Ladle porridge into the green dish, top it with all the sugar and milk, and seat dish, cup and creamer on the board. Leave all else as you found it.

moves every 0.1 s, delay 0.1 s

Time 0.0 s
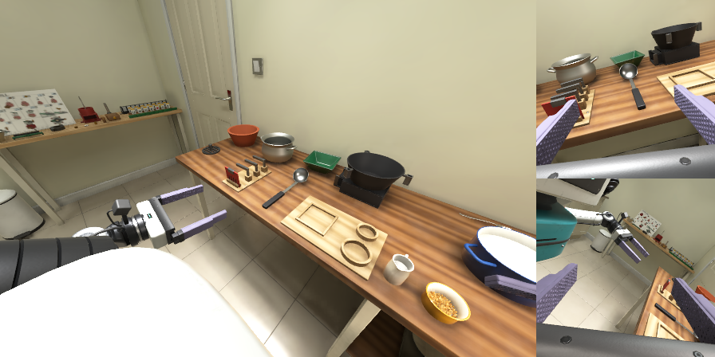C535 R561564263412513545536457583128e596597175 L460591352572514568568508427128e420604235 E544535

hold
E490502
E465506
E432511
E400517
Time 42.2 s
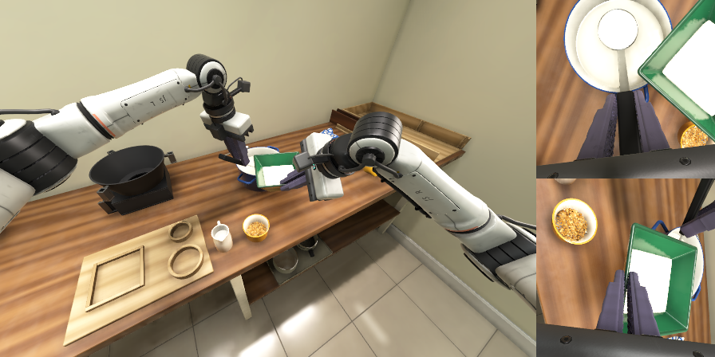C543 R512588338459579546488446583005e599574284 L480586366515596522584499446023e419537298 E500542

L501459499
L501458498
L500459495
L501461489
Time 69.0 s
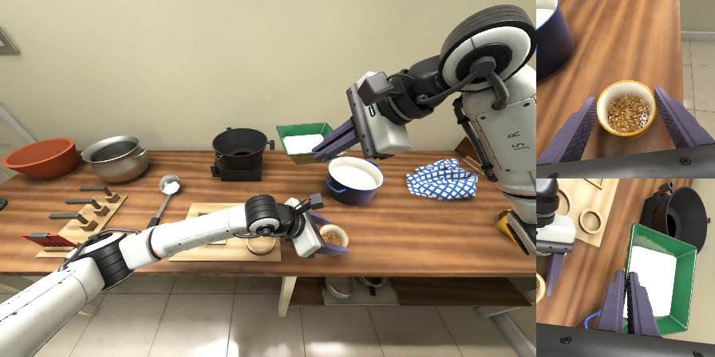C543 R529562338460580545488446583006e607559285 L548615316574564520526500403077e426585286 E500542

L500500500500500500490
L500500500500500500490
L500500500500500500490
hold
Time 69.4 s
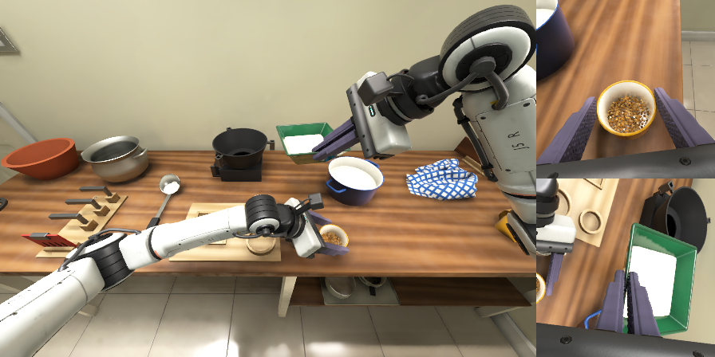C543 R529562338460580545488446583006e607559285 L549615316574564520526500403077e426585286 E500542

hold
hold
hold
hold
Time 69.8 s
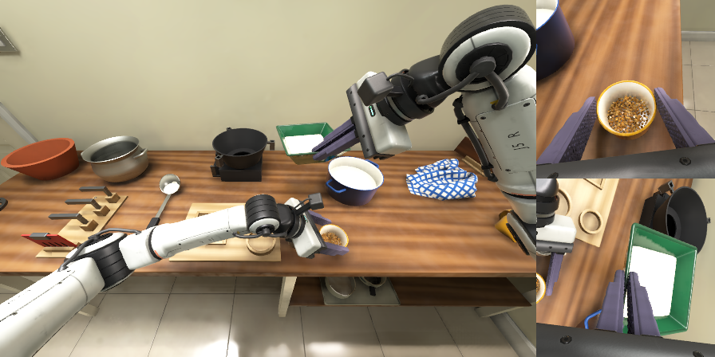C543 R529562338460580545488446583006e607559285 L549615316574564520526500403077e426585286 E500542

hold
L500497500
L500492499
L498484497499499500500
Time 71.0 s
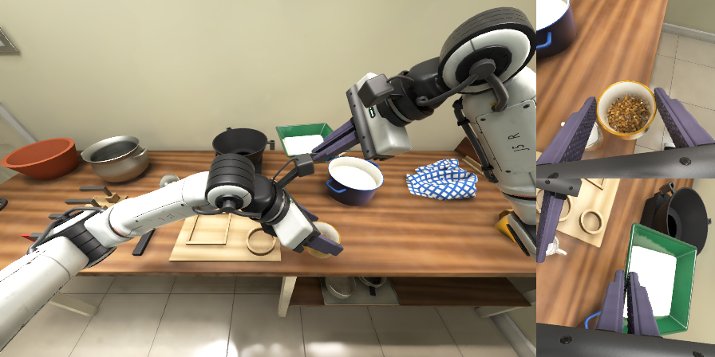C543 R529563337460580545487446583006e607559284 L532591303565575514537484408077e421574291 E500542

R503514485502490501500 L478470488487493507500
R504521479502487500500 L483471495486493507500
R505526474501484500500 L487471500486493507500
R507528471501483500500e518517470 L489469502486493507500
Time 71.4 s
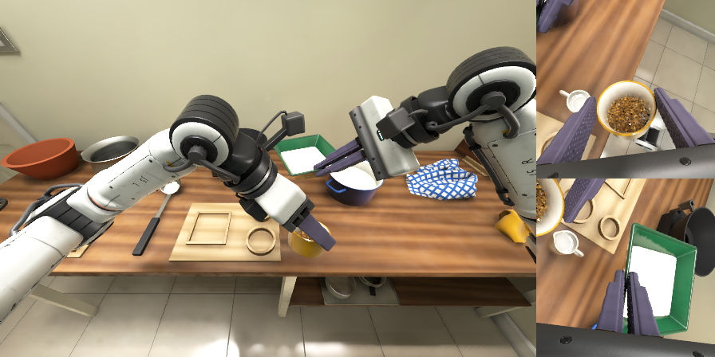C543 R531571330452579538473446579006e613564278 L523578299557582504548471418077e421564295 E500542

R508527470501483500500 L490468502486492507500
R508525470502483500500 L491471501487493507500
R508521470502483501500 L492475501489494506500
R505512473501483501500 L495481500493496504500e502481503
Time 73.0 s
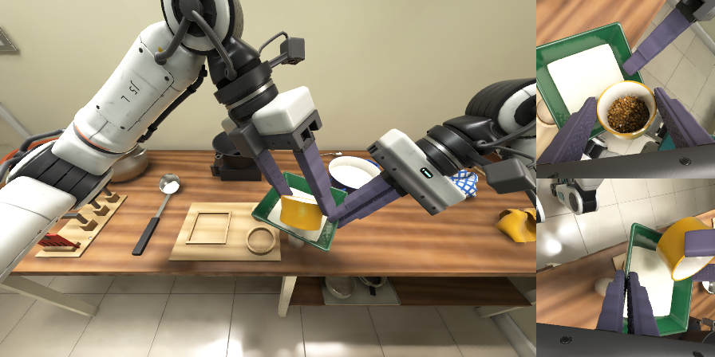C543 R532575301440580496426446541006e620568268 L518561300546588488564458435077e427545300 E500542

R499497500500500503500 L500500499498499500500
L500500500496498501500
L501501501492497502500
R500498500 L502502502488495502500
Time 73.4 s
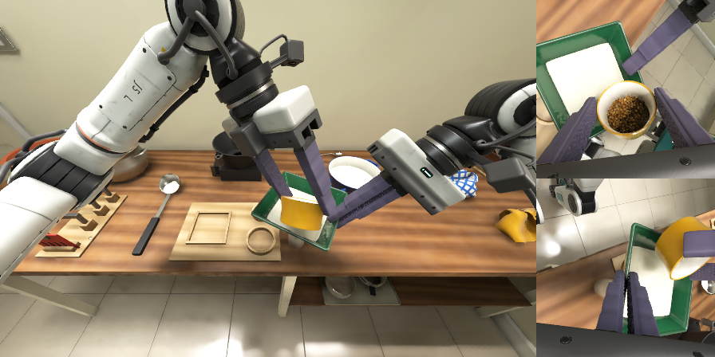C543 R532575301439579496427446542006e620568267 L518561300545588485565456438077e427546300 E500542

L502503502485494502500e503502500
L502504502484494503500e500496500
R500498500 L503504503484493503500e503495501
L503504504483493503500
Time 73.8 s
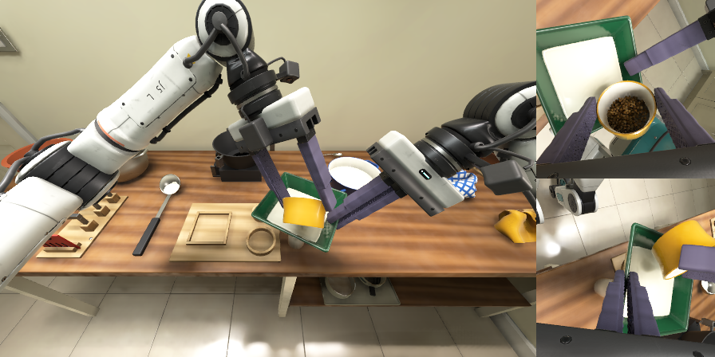C543 R532576301439579496427446542006e620569267 L519563301544585470572447455077e429546301 E500542

L502503503483493502500
L502504503484493502500
L502503503485494501500
L501503503485494501500
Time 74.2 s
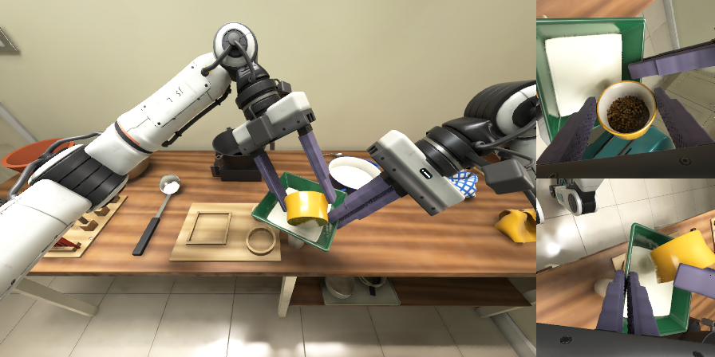C543 R532575301439579496427446542006e620569267 L520565303545576454577441478077e431548301 E500542

L501503504486494501500
L501503504486495500500
L501502503486495500500
L501501503487495499500
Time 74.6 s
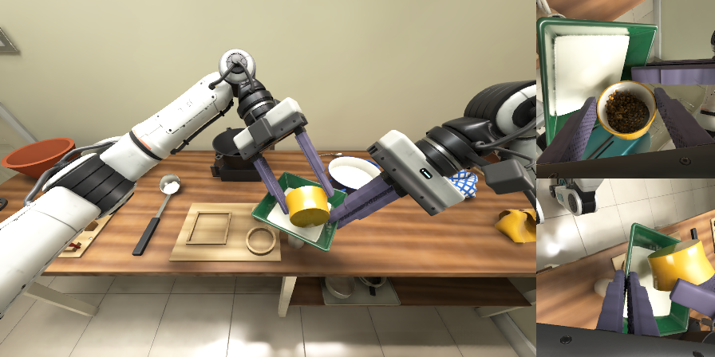C543 R532575301439579496427446542006e620569267 L520566304549565442579438497077e433551300 E500542

L500500503488495499500
L500499503489495499500
L500499503489495499500
L500498503489496499500
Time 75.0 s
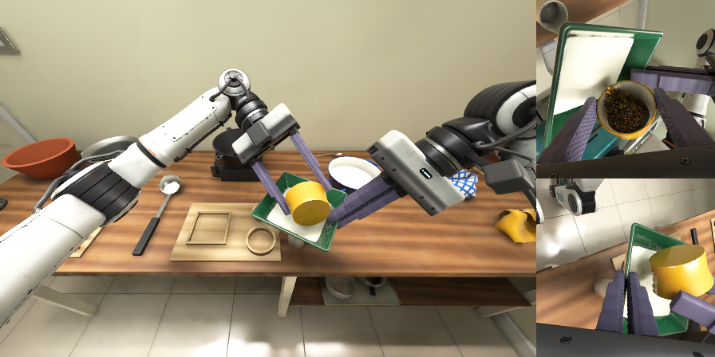C543 R532575301439579496427446542006e620569267 L521566306555553435577438514077e433555300 E500542

L500499503489496498500
L500498503489496498500
L500498503488495498500
L500497503488495498500
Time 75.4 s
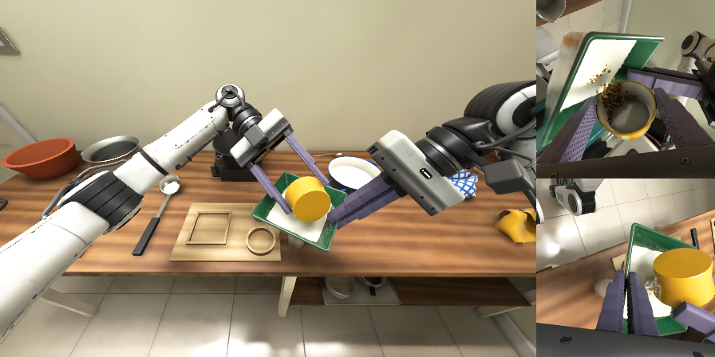C543 R532575301439579496427446542006e620569267 L521566307560540431574440530077e433559299 E500542

L499496503487495497500
L499495504486495496500
L499494504485494496500
L499494504485494496500
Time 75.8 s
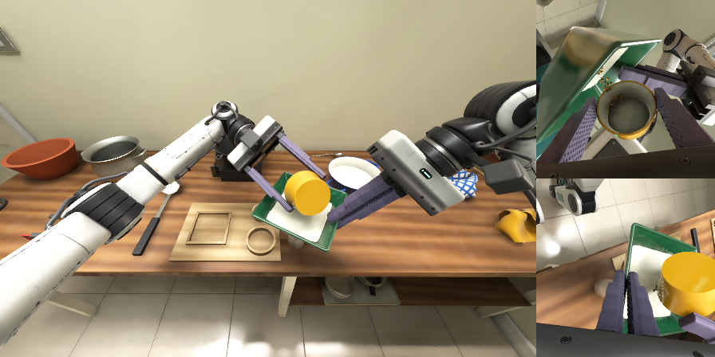C543 R532575301439579496427446542006e620569267 L520564309567523430569445547077e432564297 E500542

L499494503486494496500
L499495503487495497500
L499496502491496497500
L500497501495498498500
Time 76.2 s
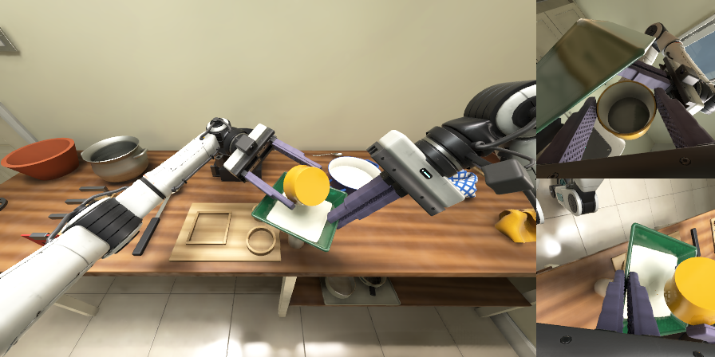C543 R532575301439579496427446542006e620569267 L520562311574505433561453563077e430571294 E500542

L500499500497499499500
hold
hold
hold
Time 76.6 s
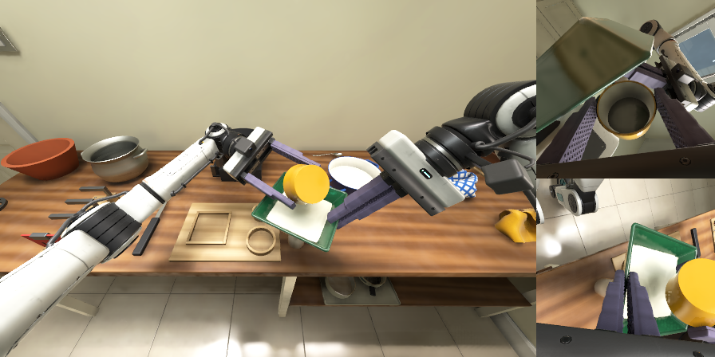C543 R532575301439579496427446542006e620569267 L520562311575502434559454566077e429573293 E500542

hold
hold
L500497499502501501500
L500494499504502501500
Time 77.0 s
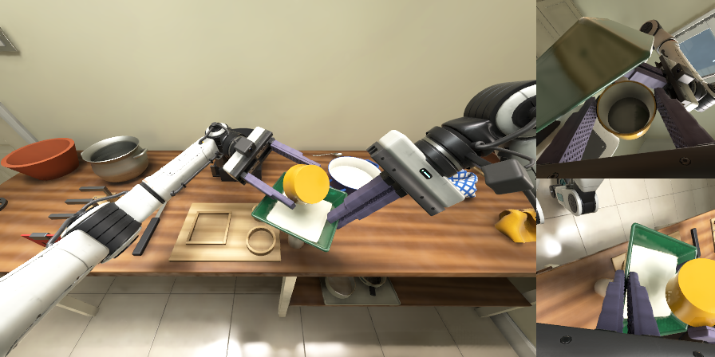C543 R532575301439579496427446542006e620569267 L520562311575502434560454566077e429573293 E500542

L501490498508503502500
L502486497511504503500
L502482495514506504500
L501481495515506504500
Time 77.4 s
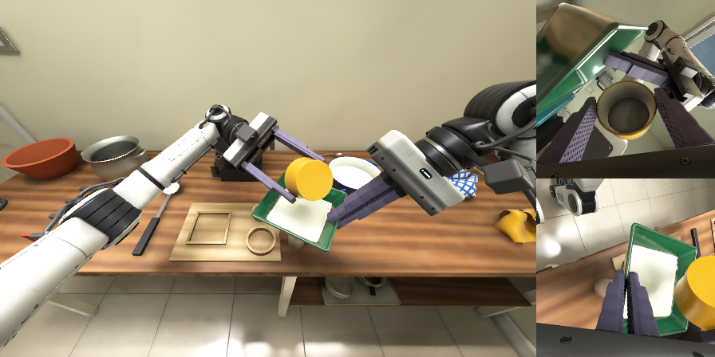C543 R532575301439579496427446542006e620569267 L520557310571514431565448556077e430567296 E500542

L497483493515506504500
L491487491515506503500
L480493487513506500500
L469498484512505498500
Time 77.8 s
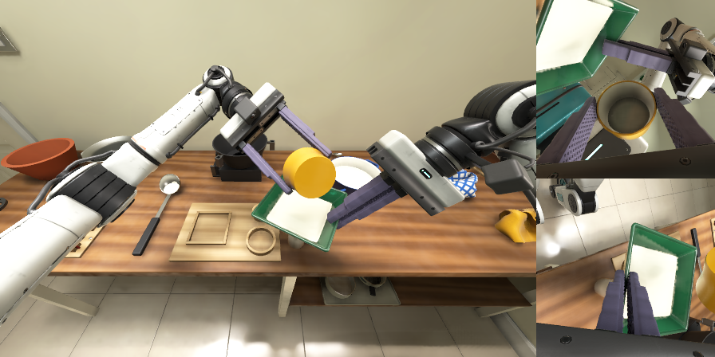C543 R532575301439579496427446542006e620569267 L518550307563534430572441536077e432555300 E500542

L460503481511504497500
L456507478511505496500
L455510478512506495500
L456512480513506495500
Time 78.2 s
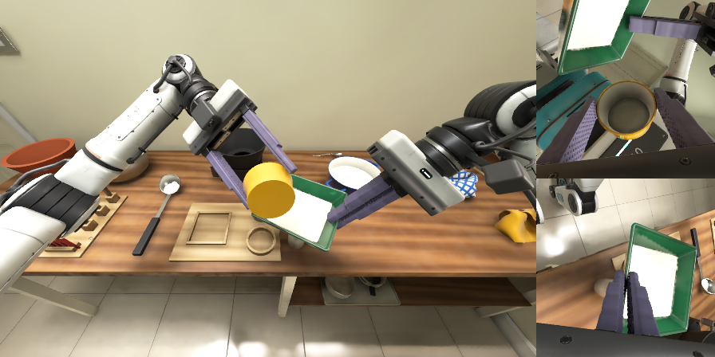C543 R532575301439579496427446542006e620569267 L501552298560543433571432520077e417558296 E500542

L460515484514506495500e465505481
L466518487514507494500e468503481
L474520491515507494500
L481522495515507495500
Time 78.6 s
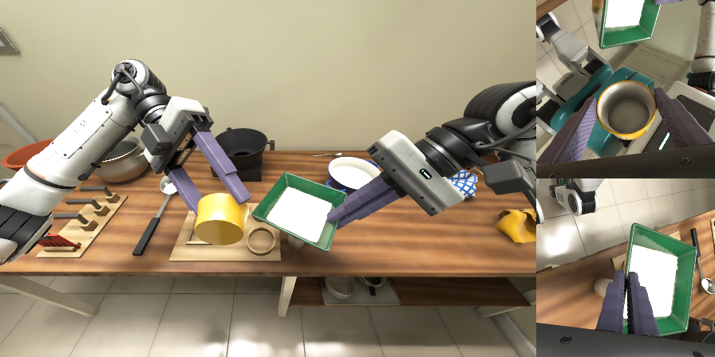C543 R532576301439579496427446542006e620569267 L485560292559553438566425498077e401560287 E500542

L486521499515507495500e485504487
L489522501515507494500e483498487
L492522502516506494500
L494521504516506494500
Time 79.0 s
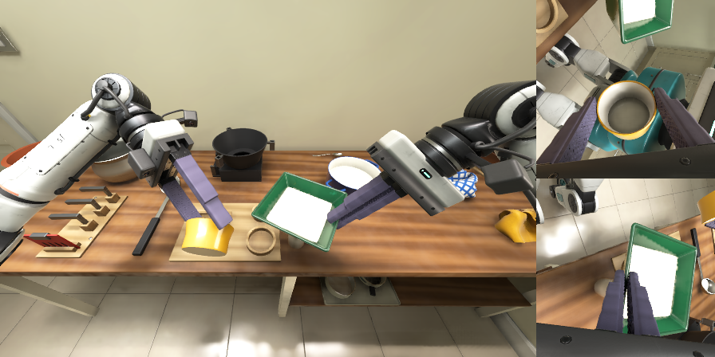C543 R532576301439579496427446542006e620569267 L479569291558561446558423474077e393562281 E500542

L497521506515506494500
L499521508515506494500
L502520509516506495500
L504519509516506495500
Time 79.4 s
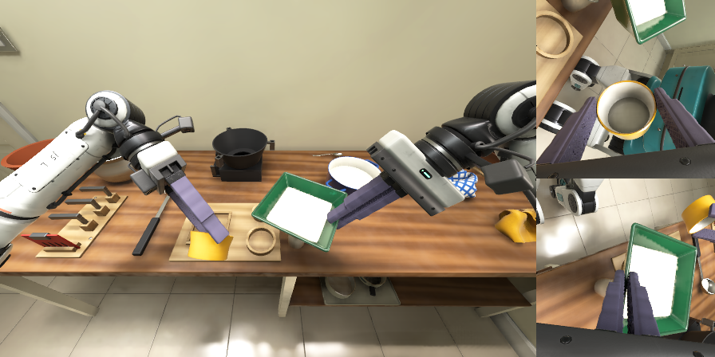C543 R532576301439579496427446542006e620569267 L478579294559568456547427451077e390565276 E500542

L504518510515506494500
L505517511515506494500
L506516511516506494500
L506515510516506494500
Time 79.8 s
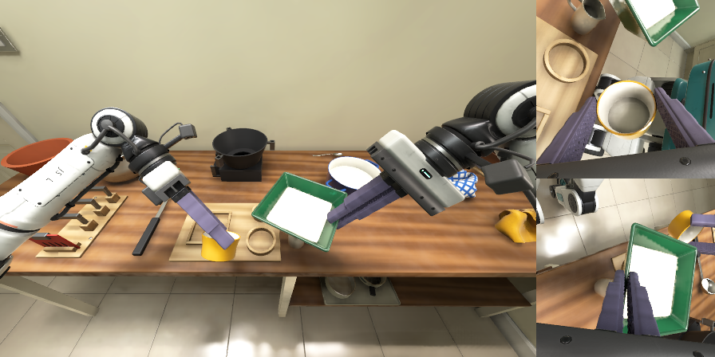C543 R532576301439579496427446542006e620569267 L480587299561572467536438430077e389569274 E500542

L507514511515506494500
L509514511515506494500
L510512510514505495500
L508509509512504495500
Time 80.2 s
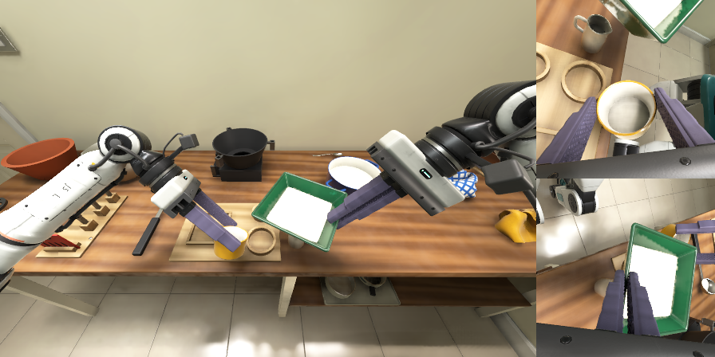C543 R532576301439579496427446542006e620569267 L483593304565573479524453415077e389573271 E500542

L506505507509504496500
L504503504505502498500
L502501502
L501500500501500500500
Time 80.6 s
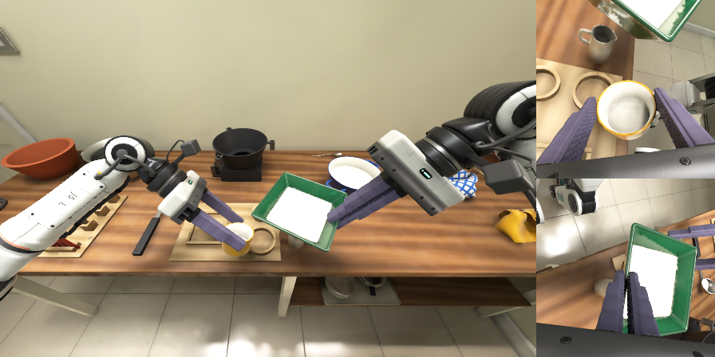C543 R532576301439579496427446542006e620569267 L486596306567572484518463409077e389575269 E500542

hold
hold
L501501501501501499500
L503503503504502498500
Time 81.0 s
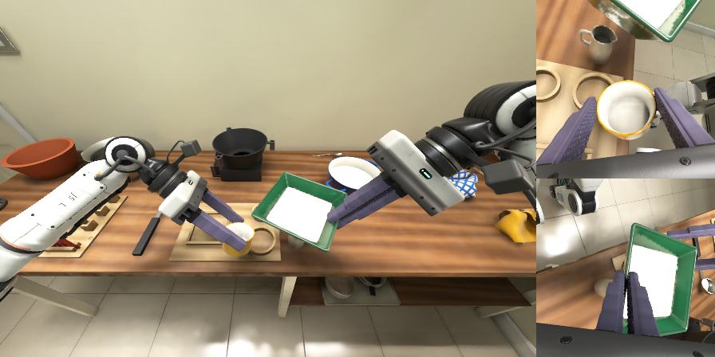C543 R532576301439579496427446542006e620569267 L486596306568572485518463409077e389575269 E500542

L507505506508503497500
L510506508511504496500
L514507510513505495500
L516508511515506494500
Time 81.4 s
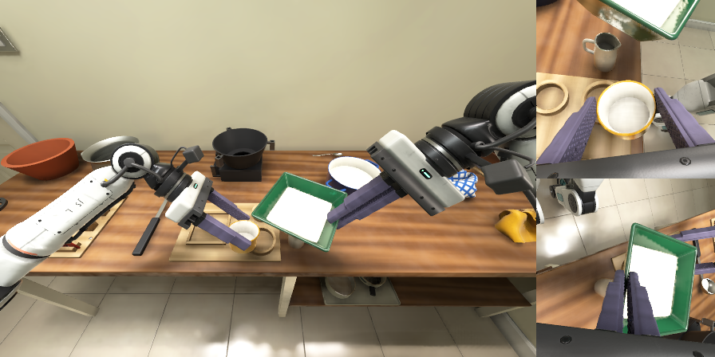C543 R532576301439579496427446542006e620569267 L489598309570570490512475404077e390577269 E500542

L518508511515506494500
L517507511514505495500
L513507508510503496500
L509509505507502497500
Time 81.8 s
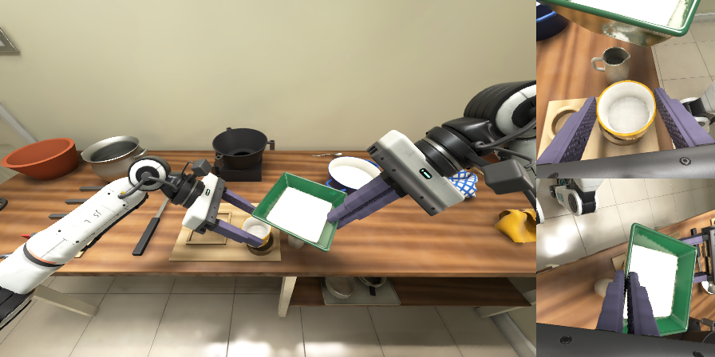C543 R532576301439579496427446542006e620569267 L497602314575566498502495400077e393582268 E500542

L504512503
L501513501
L500514500
L500514499
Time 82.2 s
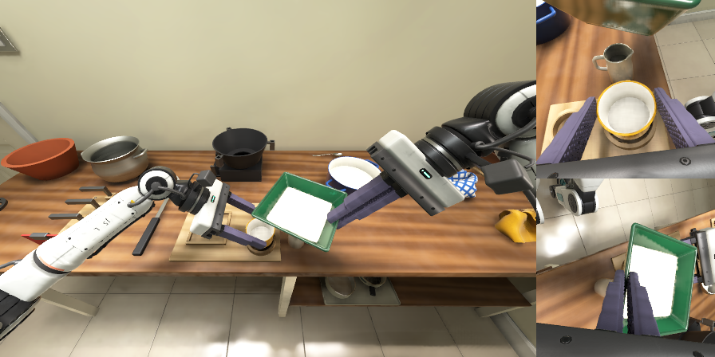C543 R532576301439579496427446542006e620569267 L499607315577564500501500400077e394585266 E500542

L500512499
L500510500
L500506500
L500503500
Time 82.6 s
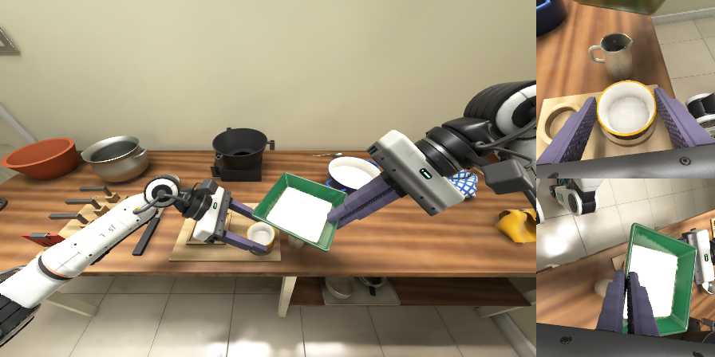C543 R532576301439579496427446542006e620569267 L499612315577564500501499400077e394587264 E500542

hold
hold
L500501500500500500519
hold
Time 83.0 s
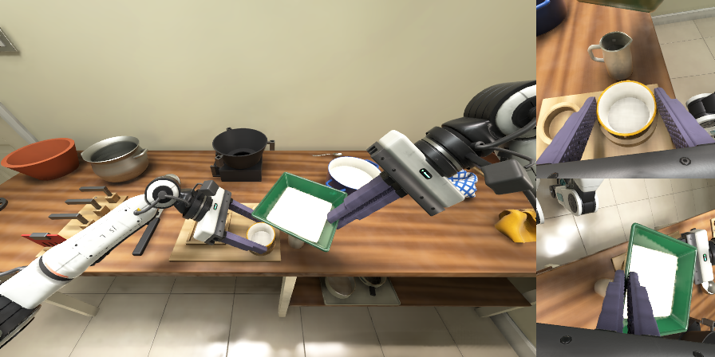C543 R532576301439579496427446542006e620569267 L499612315577564500501500400077e394587264 E500542

hold
hold
L500501499
L500500499
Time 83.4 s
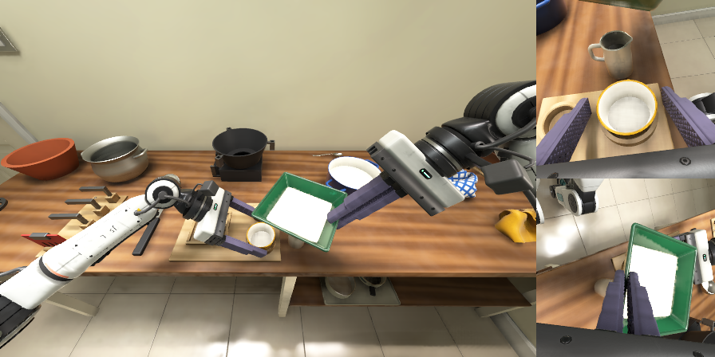C543 R532576301439579496427446542006e620569267 L499613315577564500501500400096e394587264 E500542

R503497501 L498498500
R508498503501502502500 L495495500
R517498506501504502500 L490490500
R529498509501507502500 L484485500
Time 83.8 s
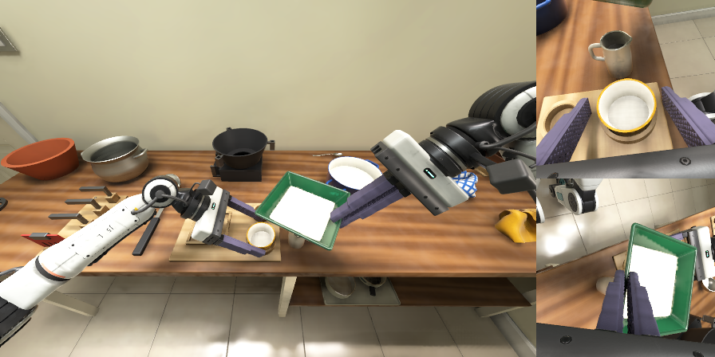C543 R535576302439579497428446543006e621568266 L497612315577564500501500400096e394586264 E500542

R539498512500509502500 L483481501499498502484
R546498514500511501500 L488479503498496504500
R549498515501511500500 L497480506497494506500
R550498516501511501500 L507485509496492508500
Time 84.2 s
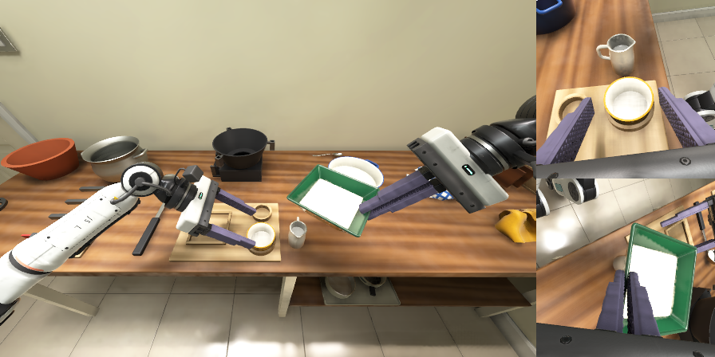C543 R552576307438579505435446553006e629565254 L491603316574567502505498400080e390582264 E500542

R550498516501511501500 L516490510495490509500
R551498517501512501500 L519494509494488511500
R547498515501511501500 L519497508494487512500
R542498513501510500500 L518497507495487511500
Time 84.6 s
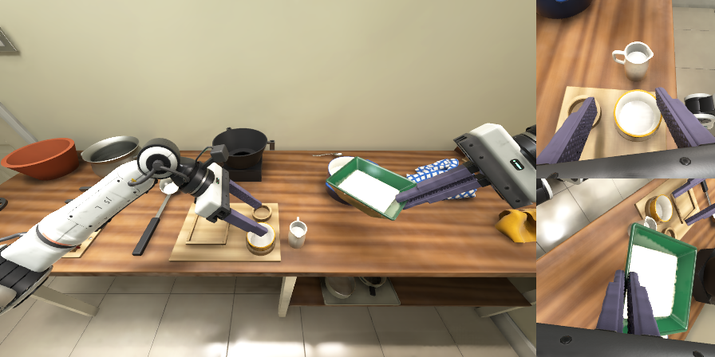C543 R574576314440578515445445563006e635558242 L498599320562578507522492403080e397578275 E500542

R533498511501508500500 L517497506495488511500
R522497508502505501500 L516496504494488511500
R512497504502502501500e500501499 L516495503494487511500
R504497502501501501500 L515495501495487512500
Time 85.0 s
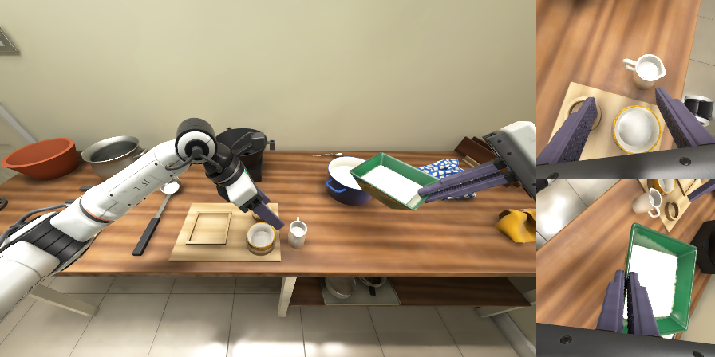C543 R587576318442579522451446568006e637554236 L505598323547588510541489409080e410572287 E500542

L514496499495488512500
L514498498495488511500
L514500496494487511500
L514501494494487511500e533480511
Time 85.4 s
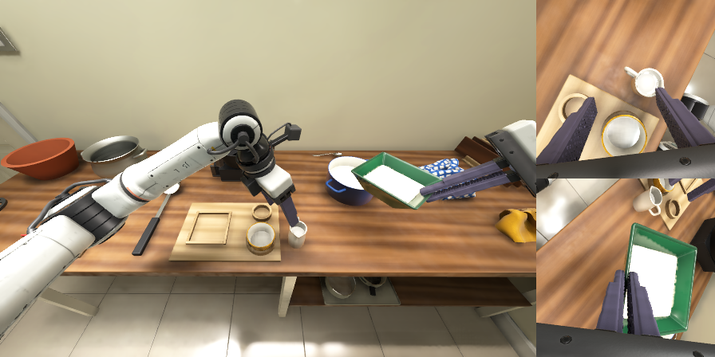C543 R588576318443579521452446569006e637554237 L512597323528595510559491420080e425565296 E500542

R500498501502500501500 L514501493495488511500e529474510
L513501493495488511500e530474508
L513500491494488510500e531474506
L512499491495490509500e526476503
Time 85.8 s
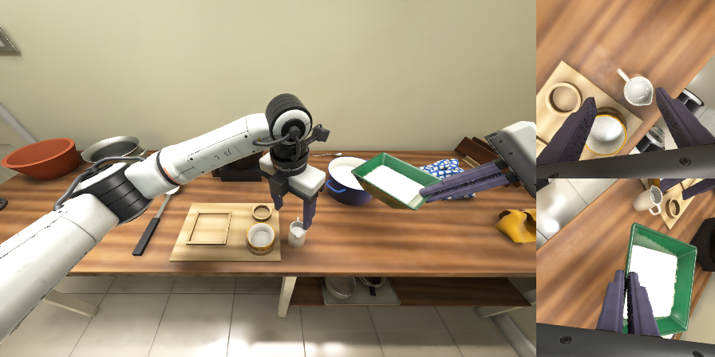C543 R588576318443579522452446569006e637554236 L518598320510599505574496433080e439555300 E500542

L509499493497492507500e520481501
L506499495498495505500e514487500
R499497501 L503499497499497502500e508490501
hold
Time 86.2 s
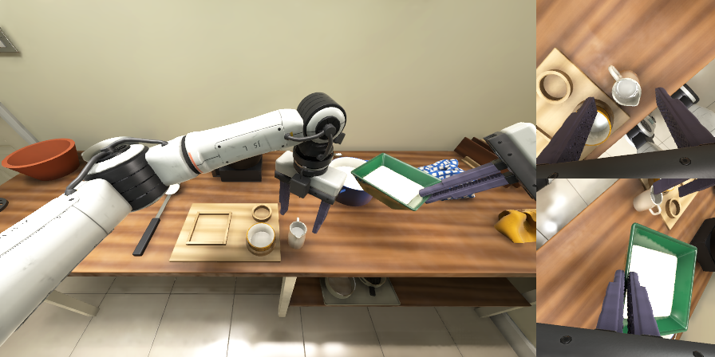C543 R588576318443579522452446569006e637554236 L521597317500600501581500442080e449547301 E500542

L500499500500500500500
hold
hold
hold
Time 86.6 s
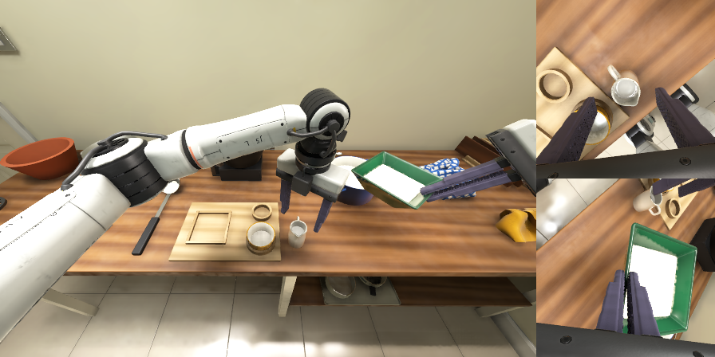C543 R588575318443579522452446569006e637554236 L522596317500600501582501442080e450544301 E500542

hold
R499496502
R498496502
hold
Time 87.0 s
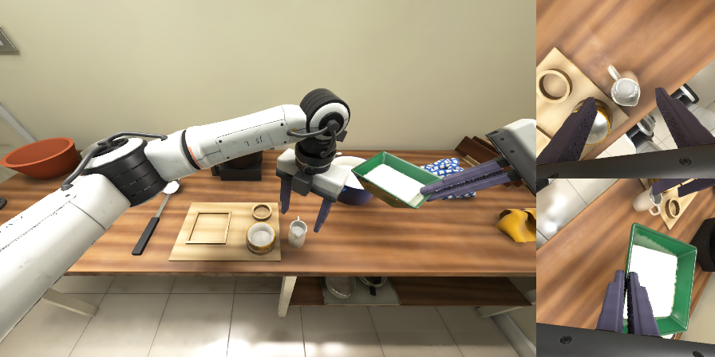C543 R587575318443579522452446569006e637554237 L522596317500600501581500442080e450545301 E500542

hold
hold
L500504499
L500510499e497499500
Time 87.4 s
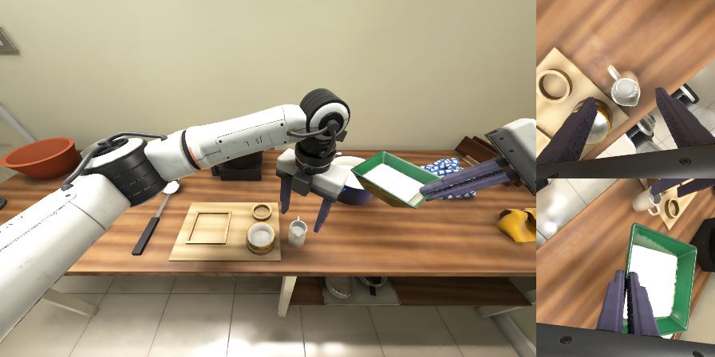C543 R587575318443579522452446569006e637554237 L522597317500600501581500442080e450545301 E500542

L499518500499499500500e495500500
L499525500e497505500
L500530499500499500500e497512499
L500529500500499499500e498514499
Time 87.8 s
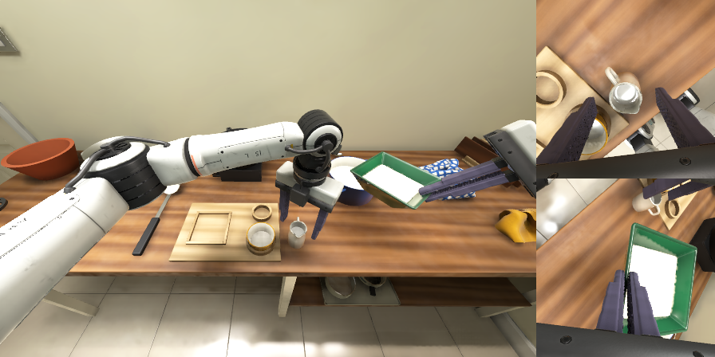C543 R587575318443579522452446569006e637554237 L521606317500600500582500443080e449546301 E500542

R500497501 L500523500e497514498
L500517500
L500510499
L500506499
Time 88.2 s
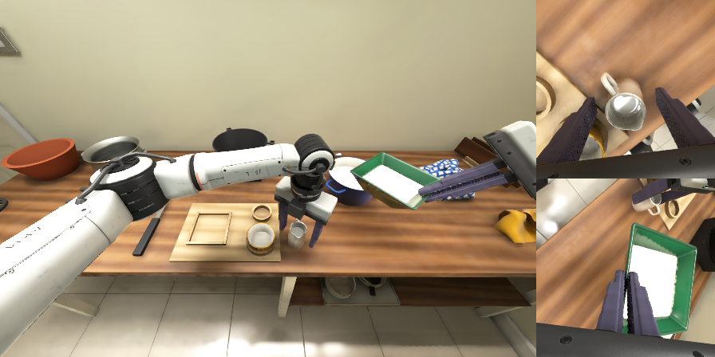C543 R587576319443579522452446569006e637554236 L522616317500600499583499444080e448552300 E500542

hold
hold
L500499500500500500460
L500500500500500500460
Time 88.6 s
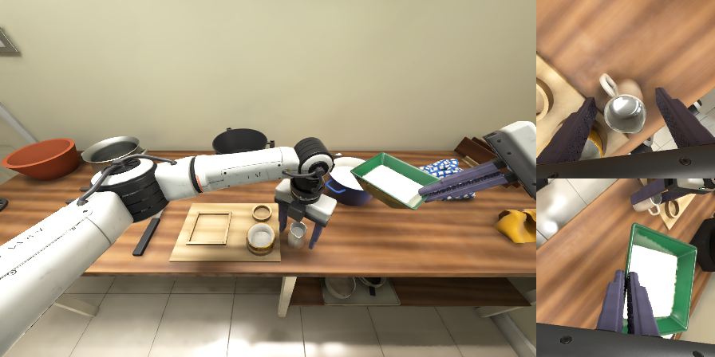C543 R587576319443579522452446569006e637554236 L521617317500600499582499443080e448553300 E500542

L500500500500500500460
L500500499500500500460
L500500499500500500460
L500500499500500500490
